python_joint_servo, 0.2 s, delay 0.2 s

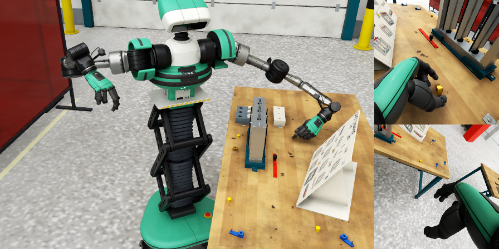R joints 111 110 -80 116 113 -86 -24, 311 -429 351, -2 -1 -100, 82 57 -2, 68, tips 15 5 124, 24 88 125, 6 88 125, -9 40 66, -21 39 59. L joints 49 60 -69 28 139 -102 -74, 332 486 31, -52 -49 -70, -69 72 0, 25, tips 15 -19 124, 15 -75 125, 6 -44 74, -10 -40 66, -22 -39 59. Torso joints 345. Base. Camera 1678 -653 1012, -81 33 -49, 38 93 0
right.servo_j([1.943, 1.925, -1.388, 2.028, 1.973, -1.503, -0.422])
right.gripper.move(0.068)
right.move_thumb(0.015, 0.005, 0.124)
right.move_index(0.024, 0.088, 0.125)
right.move_middle(0.006, 0.088, 0.125)
right.move_ring(-0.009, 0.040, 0.066)
right.move_little(-0.021, 0.039, 0.059)
left.servo_j([0.851, 1.052, -1.205, 0.496, 2.418, -1.772, -1.286])
left.gripper.move(0.025)
left.move_thumb(0.015, -0.019, 0.124)
left.move_index(0.015, -0.075, 0.125)
left.move_middle(0.006, -0.044, 0.074)
left.move_ring(-0.010, -0.040, 0.066)
left.move_little(-0.022, -0.039, 0.059)
torso.move(0.345)
base.move(0.000, 0.000, 0.000)

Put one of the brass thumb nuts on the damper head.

right.move_thumb(0.015, 0.006, 0.124)
right.move_ring(-0.010, 0.040, 0.066)
right.move_little(-0.020, 0.039, 0.059)
left.servo_j([0.863, 0.992, -1.209, 0.393, 2.397, -1.797, -1.326])
left.move_little(-0.021, -0.039, 0.059)
base.move(0.000, 0.000, -0.001)
